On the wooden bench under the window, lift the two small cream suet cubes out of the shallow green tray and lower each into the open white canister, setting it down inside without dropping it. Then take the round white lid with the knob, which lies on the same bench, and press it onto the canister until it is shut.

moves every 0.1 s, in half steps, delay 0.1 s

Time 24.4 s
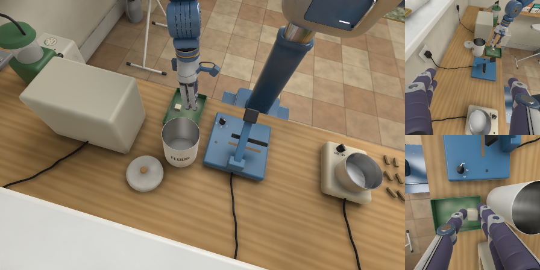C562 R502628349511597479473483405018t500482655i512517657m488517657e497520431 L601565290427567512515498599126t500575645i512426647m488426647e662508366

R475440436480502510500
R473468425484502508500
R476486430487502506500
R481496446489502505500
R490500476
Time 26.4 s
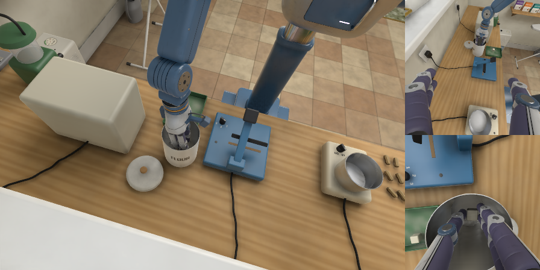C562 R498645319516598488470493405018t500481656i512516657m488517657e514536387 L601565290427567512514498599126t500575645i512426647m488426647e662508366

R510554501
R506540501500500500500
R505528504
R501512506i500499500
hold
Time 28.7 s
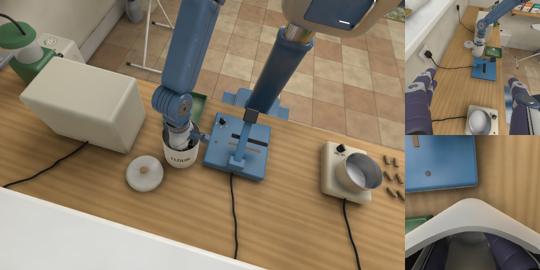C562 R500656318517598491470497405027t500470656i512511656m488517657e515542383 L601565290427567512514498599126t500575645i512426647m488426647e662508366

R486424511495500503500t500498500
R483408515490500506500t500498500
R484402519486502508500t500498500
R485400521485502509500t500498500
R486394530485500509500t500498500
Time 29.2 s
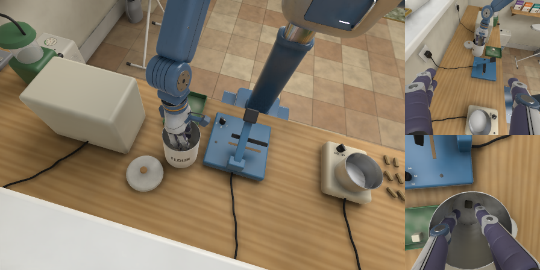C562 R496635320513598482470487406029t500467656i512511656m488517657e512525397 L601565290427567513515497599126t500575645i512426647m488426647e662508366

R487402541486500508500t500498500
R487434567496500509500t500498500
R485476594510500508500t500498500
R483514606519500505500t500498500
R484540608524500504500t500498500
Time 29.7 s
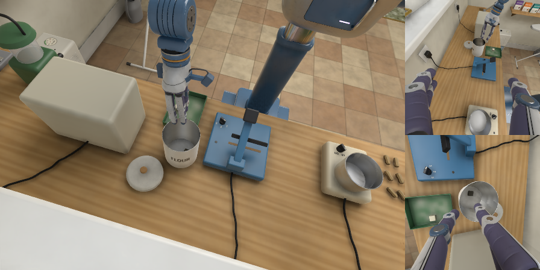C562 R493619334506597478472480406032t500465656i512511656m488517657e505516419 L601565290427567513515498599126t500575645i512426647m488426647e662508366

R486560603524500504500t500498500
R487570594522500505500t500498500
R489582586518500506500t500498500
R492588575513500506500t500498500
R494578560509500506500t500498500
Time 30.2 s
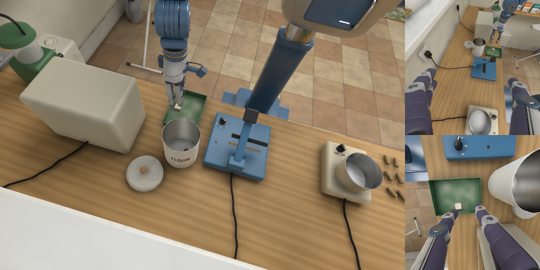C562 R491636356503600493474494404034t500462656i512511656m488517657e493527427 L601565290427567512515497599126t500575645i512426647m488426647e662508366

R495560545508500505500t500498500
R498532532505500504500t500498500
Rt500498500
Rt500498500
Rt500498500
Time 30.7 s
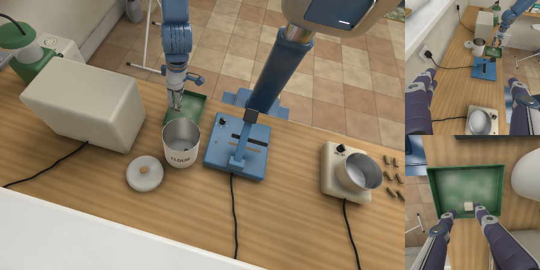C562 R490647361499600497474497403037t500460656i512511656m488517657e491531426 L601565290427567512514497599126t500575645i512426647m488426647e662508366

R499500514t500498500
R498514513t500498500
R500526512t500498500
R500532512502502499500t500498500
R500530512t500498500
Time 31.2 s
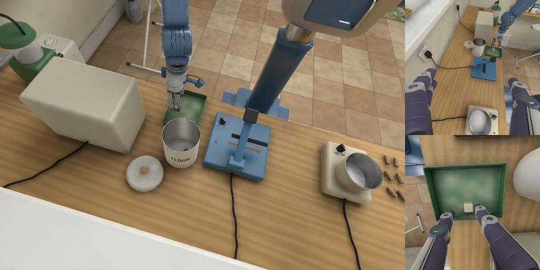C562 R490652361499600497474497403040t500456656i512511656m488517657e491532421 L601565290427567512514498599126t500575645i512426647m488426647e662508366

R500524512t500498500
R499518514t500498500
R499508514
hold
hold
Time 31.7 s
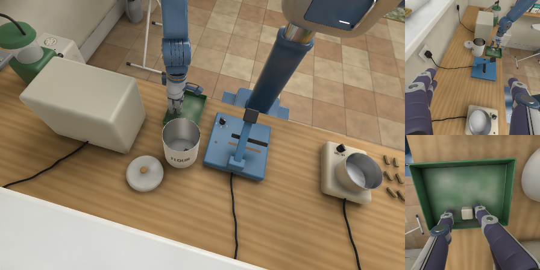C562 R490657361500600497474497404043t500454656i512511656m488517657e492534417 L601565290427567512514498599126t500575645i512426647m488426647e662508366

Rt500498500
Rt500499500
hold
Rt500499500
hold
hold
Rt500503500
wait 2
Rt500503500
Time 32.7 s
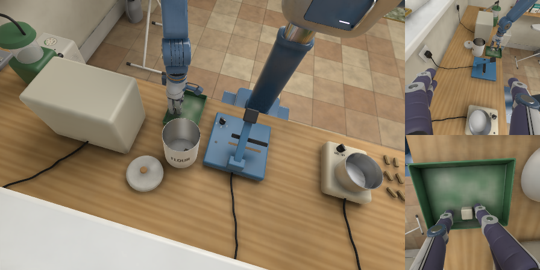C562 R490657361500600497474497404038t500458655i512511656m488517657e492534417 L601565290427567512514498599126t500575645i512426647m488426647e662508366

Rt500503500
Rt500503500
Rt500503500
Rt500503500
Rt500506500
Rt500506500
Rt500506500
Rt500506500
Rt500506500
Rt500506500
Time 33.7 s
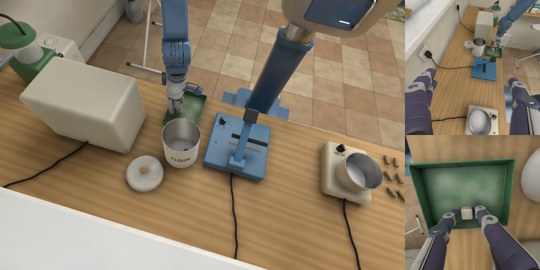C562 R490657361500600497474497404030t500466655i512511656m488517657e492534417 L601565290427567512514498599126t500575645i512426647m488426647e662508366

Rt500506499
Rt500506499
Rt500506499
Rt500505499
Rt500505499
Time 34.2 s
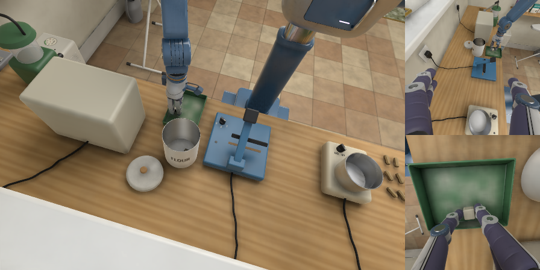C562 R490657361500600497474497404022t500475655i512512656m488517657e492534417 L601565290427567512514498599126t500575645i512426647m488426647e662508366

hold
Ri500502500
R501492513
R501468509498502501500
R502440503495502503500
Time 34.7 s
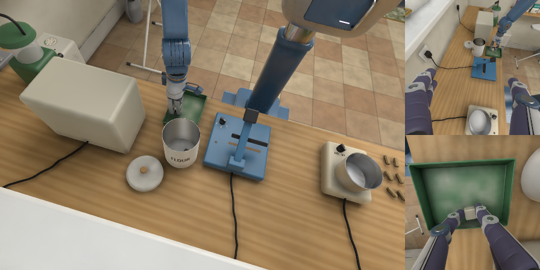C562 R490656360500600497473497404020t500477654i512512656m488517657e492533418 L600565290427567512514498599126t500575645i512426647m488426647e662508366

R504412495493502504500
R507396489490502506500
R507390481486502508500
R509394476484502508500
R511404460482502509500
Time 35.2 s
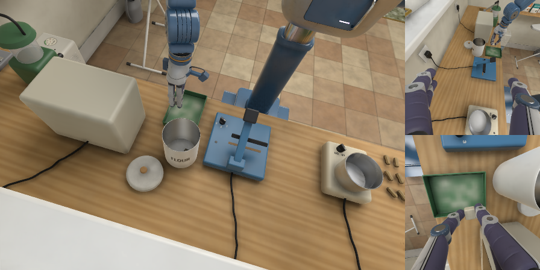C562 R491632354494599486473485405020t500477654i512512656m488517657e496521430 L601565290427567512515498599126t500575645i512426647m488426647e662508366

R512418443482502509500
R517448424482502509500
R520470410482502509500
R518490419487502506500
R513500441490500504500
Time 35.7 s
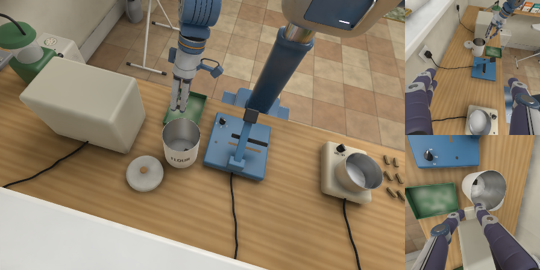C562 R495616333485595472473468409020t500477654i512512656m488517657e515509415 L601565290427567512514498599126t500575645i512426647m488426647e662508366

R506502471
R501502497496500500500
hold
hold
hold
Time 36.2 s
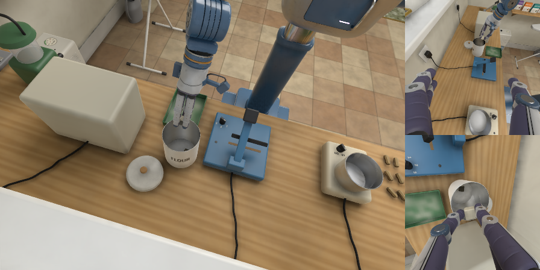C562 R496617326484593468474465410020t500477654i512512656m488517657e519509411 L600565290427567512514498599126t500575645i512426647m488426647e662508366

R498500508
hold
hold
hold
hold
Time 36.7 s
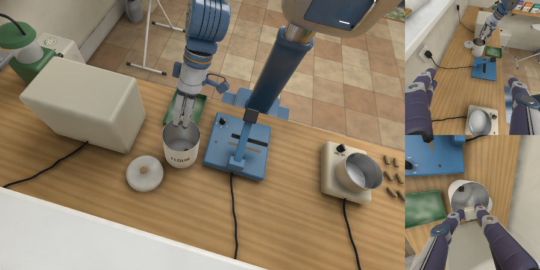C562 R496617326484593468474465410020t500477654i512512656m488517657e518509411 L600565290427567512514498599126t500575645i512426647m488426647e662508366

R494524499509502499500t500502500i500498500
R489552486515502498500
R486570478521502496500
R486578478524502497500
R492580486523502495500
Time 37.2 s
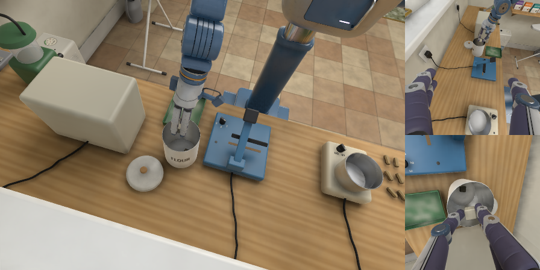C562 R494628321486597480472477407021t500477654i512513657m488517657e521519395 L601565290427567512514498599126t500575645i512426647m488426647e662508366

R493574497519500493500
R493572504518500491500
R493570507516500492500
R494564506511500495500
R496554505
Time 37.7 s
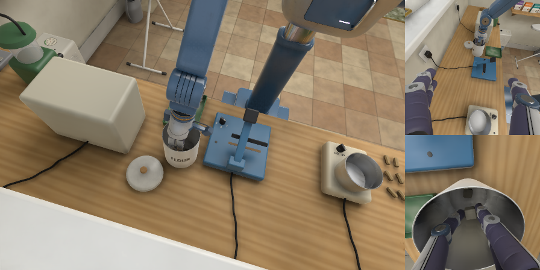C562 R493649320493600497471496404020t500477654i512513657m488517657e520537383 L601565290427567512514498599126t500575645i512426647m488426647e662508366

R496540505
R497526507
R497512507
hold
hold
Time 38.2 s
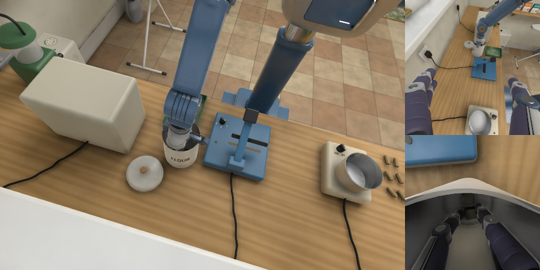C562 R492657320493600498471496404020t500477654i512513657m488517657e519542380 L601565290427567512514498599126t500575645i512426647m488426647e662508366

hold
Rt500497500i500501500
Ri500501500
Ri500499500
Rt500497500i500499500
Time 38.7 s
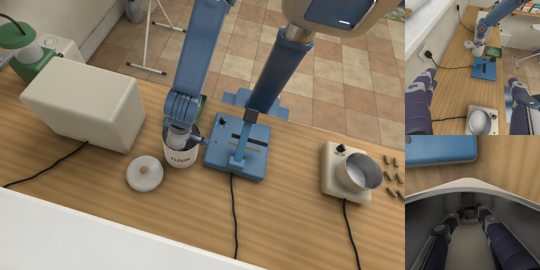C562 R492657320493600498471496404023t500475654i512513657m488517657e519542381 L601565290427567512514498599126t500575645i512426647m488426647e662508366

Ri500499500
Rt500497500
Rt500497500
hold
Rt500497500
hold
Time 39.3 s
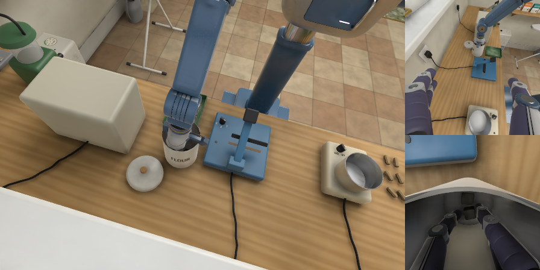C562 R492657320493600498471496404028t500469655i512512657m488517657e519542381 L601565290427567512514498599126t500575645i512426647m488426647e662508366

Rt500497500
hold
R500494507t500498500
R501472506t500498500
R503446505t500498500
R503424505495502503500t500498500
R504410507490502506500t500498500
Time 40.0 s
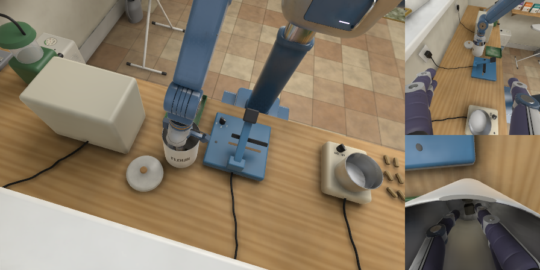C562 R493648319493600497471495405031t500466654i512512657m488517657e520535384 L600565290427567512515497599126t500575645i512426647m488426647e662508366

R506402510486500508500t500498500
R508402514486500508500t500498500
R510400517484500508500t500498500
R511400522484502508500t500498500
R509414523486502508500t500498500
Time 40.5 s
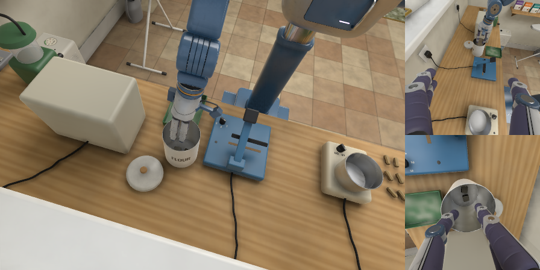C562 R495622321486597482472478407033t500464654i512512657m488517657e523515399 L601565290427567513515497599126t500575645i512426647m488426647e662508366

R508438521491500505500t500498500
R504468514497500502500t500498500
R500488507t500498500
Rt500498500
Rt500498500
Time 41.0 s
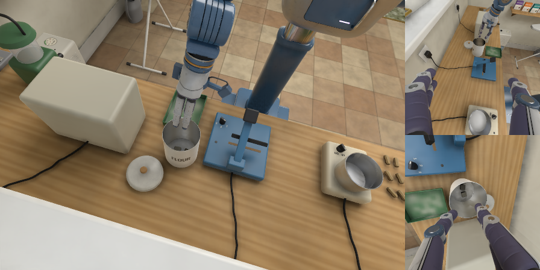C562 R496614323483596478472474408036t500462654i512512657m488517657e524509405 L600565290427567512515497599126t500575645i512426647m488426647e662508366

Rt500498500
R500498507t500498500
Rt500498500
R498498508t500498500
Rt500498500
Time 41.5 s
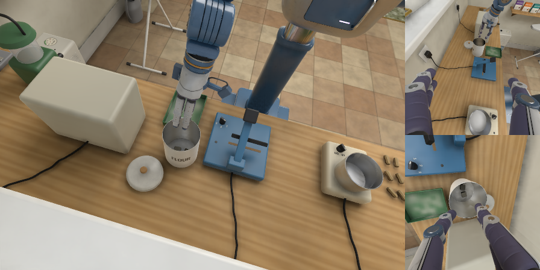C562 R496614323483596478472474407038t500459655i512512657m488517657e524509405 L601565290427567512514498599126t500575645i512426647m488426647e662508366

Rt500498500
Rt500498500
Rt500498500
Rt500496499i500504500m500503500
Rt500489498i500519501m500518500
Rt500479495i500537499m500538497
Rt500473493i500555493m500550492
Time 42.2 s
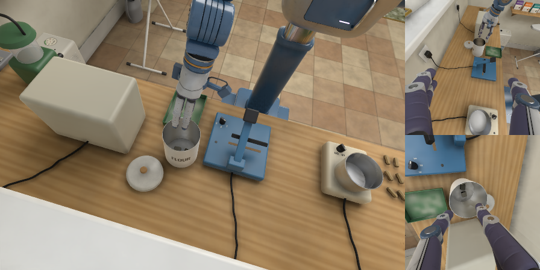C562 R496614323483596478472474407062t500447653i512522658m488530657e524509405 L601565290427567512514498599126t500575645i512426647m488426647e662508366

Rt500478493i500551490m500537493
Rt500486495i500534491m500524493
Rt500494497i500518493m500514494
Ri500512494
Ri500506496
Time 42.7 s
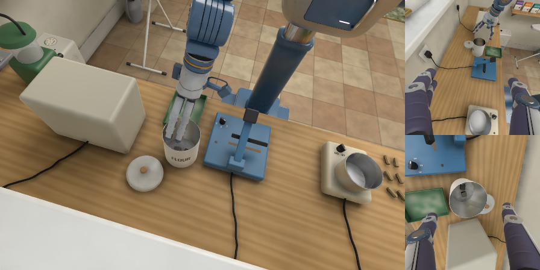C562 R496614323483596478472474407126t500425646i512565652m488572648e524509405 L601565290427567512514498599126t500575645i512426647m488426647e662508366

R495500503497506499500t500511500i500497495m500490499
R490500499496514498500t500512500
R482500494495524496500t500513500m500489500
R478502490495532491500t500509499i500495497m500490499
R474502488495536491500t500507500i500491499m500489500
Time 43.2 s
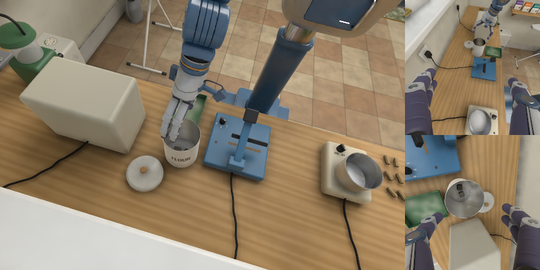C562 R493614321484596478457473414104t500439646i512561647m488560647e522511404 L601565290427567512514498599126t500575645i512426647m488426647e662508366

R474502488493536493500t500505500i500489500m500489500
R474500488493536493500t500505500i500488500m500488500
R475502490492536491500t500506500i500488500m500488500
R475502490492536491500t500507500i500488500m500488500
R474502488493538493500t500508500i500488500m500488500
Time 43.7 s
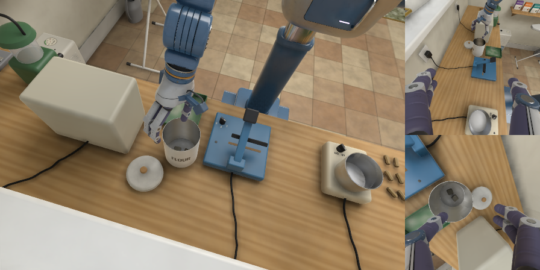C562 R487616316484596477429473435078t500448646i512544647m488543647e519516401 L601565290427567512514498599126t500575645i512426647m488426647e662508366

R474502488493538493500t500509500i500488500m500488500
R475504490493536493500t500509500i500488500m500488500
R476506491493536493500t500509500i500488500m500489500
R476506491493536493500t500510500i500495500m500495500
R476508491495538491500t500512500i500495500m500495500
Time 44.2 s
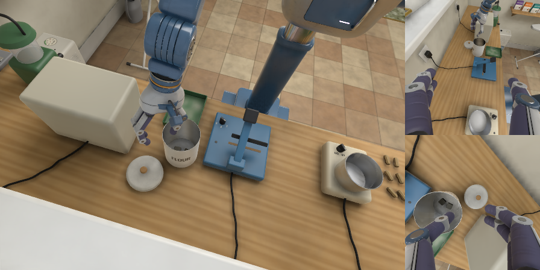C562 R480617311484596477410476464049t500461646i512528647m488527647e517521397 L601565290427567512514498599126t500575645i512426647m488426647e662508366

R478510490495538491500t500512500i500497500
R479514492495536491500t500501499
R479516492495536491500t500506498i500493498m500494498
R480518494495536491500t500503499i500498499m500498499
R482522494495536491500t500510499i500495499m500495499
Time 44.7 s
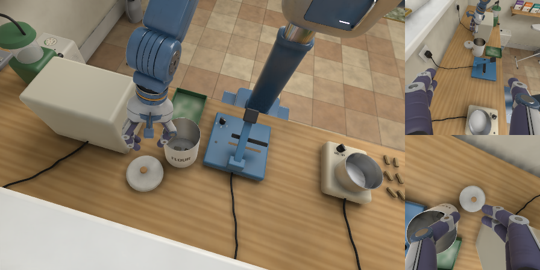C562 R474622307485596478401484497033t500471645i512522646m488522646e515529392 L601565290427567512514498599126t500575645i512426647m488426647e662508366

R482526494496536490500t500513497i500493498m500492498
R483530496496536490500t500500501i500501501m500501501
R487536498498538489500t500497501i500504501m500505501
R490544504500538488500
R495552508502534487500
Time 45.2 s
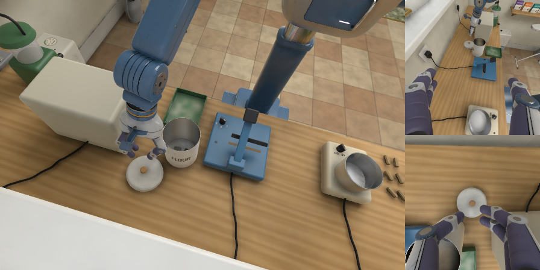C562 R470631304488597481405495530030t500475645i512523646m488523646e513539386 L601565290427567512514498599126t500575645i512426647m488426647e662508366

R497558511503536486500
R500558516504532488500
R505552520505526490500
R509540523505518492500
hold
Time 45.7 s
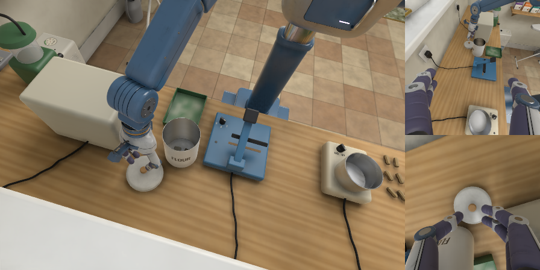C562 R468643303493598484415503553032t500475645i512524646m488524646e513553381 L600565290427567512514498599126t500575645i512426647m488426647e662508366

R515516528
hold
R516516530505500497500
R516516530
R515524533
R515540533
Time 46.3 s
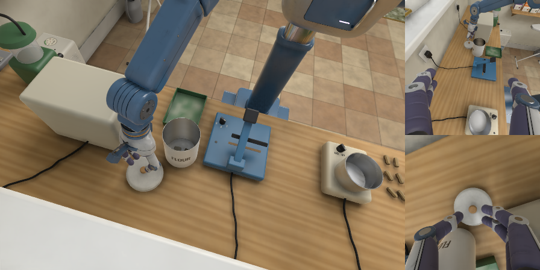C562 R468643302493598483415503553032t500475645i512524646m488524646e512553381 L601565290427567512514498599126t500575645i512426647m488426647e662508366

R517552532
R519556531
R517550532
R517544532
R517532532
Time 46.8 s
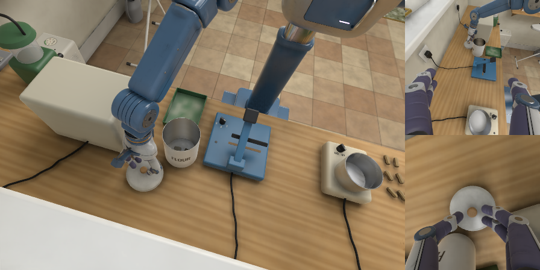C562 R468651302493598483415503553032t500475645i512524646m488524646e513559380 L601565290427567512514498599126t500575645i512426647m488426647e662508366

R518522533507500496500
hold
hold
hold
hold
hold
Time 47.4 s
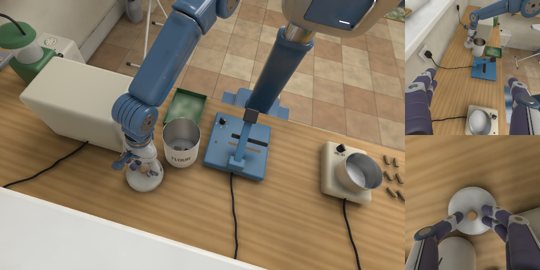C562 R468653302493598484415503553032t500475645i512524646m488524646e513562379 L601565290427567512514498599126t500575645i512426647m488426647e662508366

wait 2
R519520535t500504500i500496500m500496500
R519522535
Ri500496500m500496500
Rt500504500i500496500m500496500
Rt500504500i500496500m500496500
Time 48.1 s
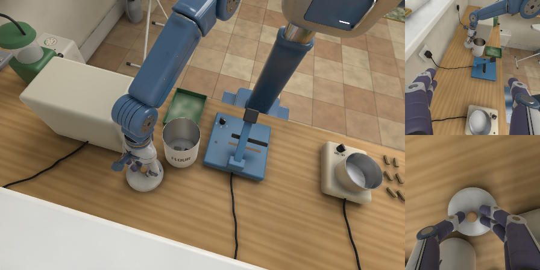C562 R468654302493598484415503553024t500479645i512520646m488520646e513563379 L601565290427567512514498599126t500575645i512426647m488426647e662508366

Ri500496500m500496500
Rt500504500i500496500m500496500
Rt500504500i500496500m500496500
Rt500504500i500496500m500496500
Rt500499500i500496500m500501500
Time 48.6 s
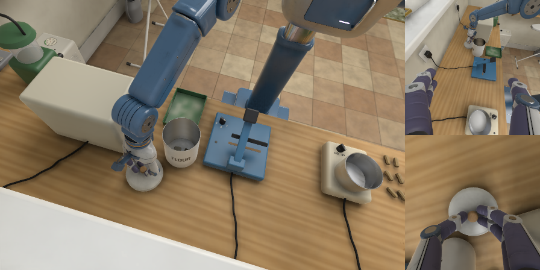C562 R468654302493598484415503553015t500483645i512514646m488516647e513563379 L601565290427567512514498599126t500575645i512426647m488426647e662508366

Ri500496500m500501500
Ri500496500
Ri500496500
Ri500496500
Ri500495500
Rt500501500i500499500m500499500
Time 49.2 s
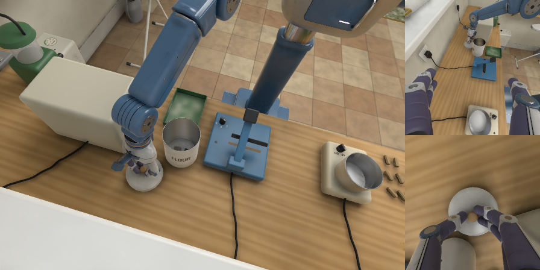C562 R468654302493598484415503553014t500482645i512509647m488517647e513563379 L601565290427567512514498599126t500575645i512426647m488426647e662508366

Rt500505499i500497499m500496499
R520506537t500508497i500496497m500494498
R520492537
R519472535t500507497i500495497m500493497
R519456535505500497500t500508497i500495498m500492497
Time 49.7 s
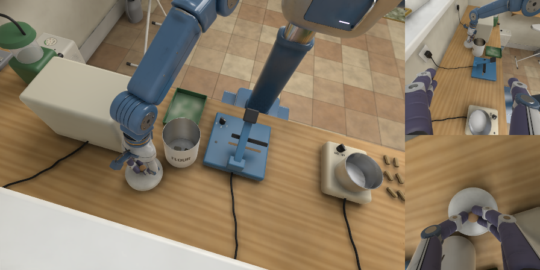C562 R468649301493598483415503553009t500485644i512506645m488515646e513559380 L600565290427567512515497599126t500575645i512426647m488426647e662508366

R519436535t500509496i500495498m500490496
R521424534507498496500t500511496i500494498m500489496
R520420532t500512495i500494498m500488496
R523420533507496496500t500513495m500487495
R533424538506494499500m500486495
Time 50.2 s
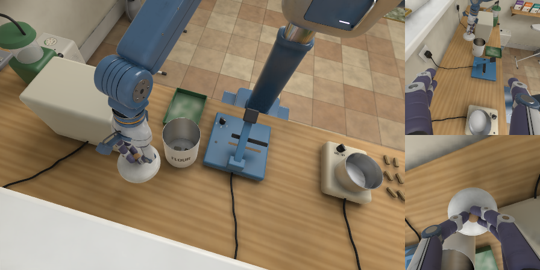C562 R468623301493598482414503551006t500486644i512503644m488515646e513543384 L601565290427567512515497599126t500575645i512426647m488426647e662508366

R546434545504494500500i500495498m500485494
R550456547502496499500t500512495
R548486548503496498500
R530502533
R509502515t500512495i500498500m500484494
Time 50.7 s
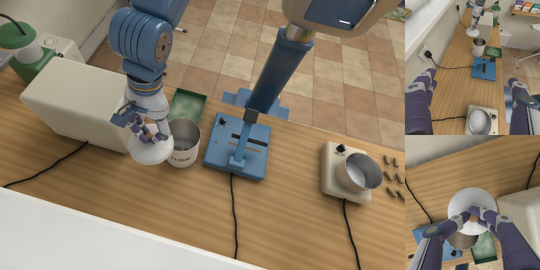C562 R478613309494598482412503547005t500487644i512502644m488515646e516526393 L601565290427567512515498599126t500575645i512426647m488426647e662508366

Rt500510496i500500501m500485494
Rt500508497i500502501m500487495
hold
hold
R521496522502502503500
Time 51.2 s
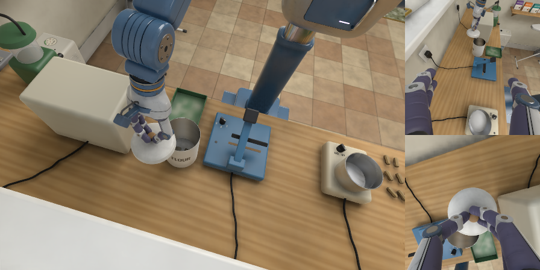C562 R478613309494598483412503547005t500486644i512502644m488516647e516526393 L601565290427567512515498599126t500575645i512426647m488426647e662508366

R544496534505502504500
R566494546507500507500
R574498551509500506500
R562510544508500505500t500510496i500500501m500485494
R538524531505500504500t500511495i500499500m500484493
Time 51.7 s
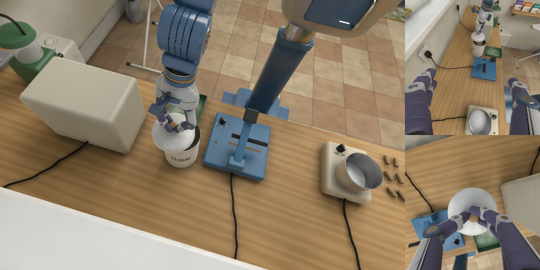C562 R494614318489599488412496547005t500487644i512502644m488516647e523515398 L601565290427567512515498599126t500575645i512426647m488426647e662508366

R515528517t500510496i500501501m500485494
R502528508t500508497i500502501m500486495
R499522506502502499500
R499514506m500486494
R500504507i500502501
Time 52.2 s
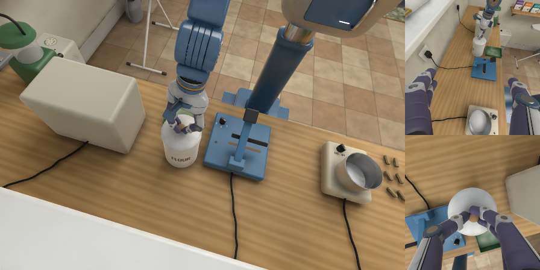C562 R495621319489599490412495547005t500486644i512502645m488515647e524517396 L600565290427567512514497599126t500575645i512426647m488426647e662508366

hold
hold
hold
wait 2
R501506506
R502512508
